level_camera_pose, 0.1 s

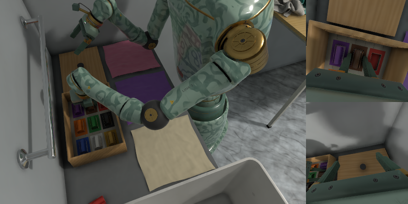R -343 605 763, -72 65 -27, -35 -1 94, 110. L -276 752 539, -12 97 21, 95 5 31, 34. Base. Camera 782, 0 81 59, 100 1 0
R414651441428565473465499594110 L431688385488597521595505531034 B500500500

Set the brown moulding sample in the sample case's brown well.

L431688385487597521595506531040
